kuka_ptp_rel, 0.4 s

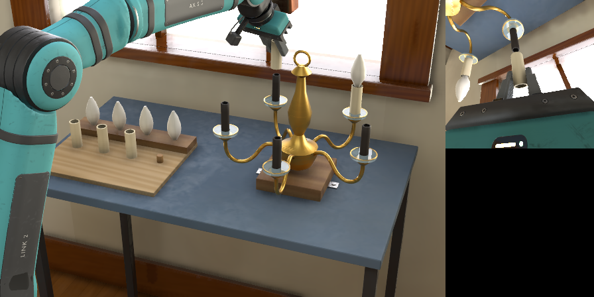R joints 21 15 80 0 51 0, 878 -306 260, 53 -19 -83, 35 94 0, 25. Base. Camera -699 -711 912, 82 28 -49, 32 -95 -1

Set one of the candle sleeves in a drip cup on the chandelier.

PTP_REL {A1 -0.03, A2 0.00, A3 0.12, A4 -0.02, A5 -0.11, A6 0.04}
GRIP(20.1)
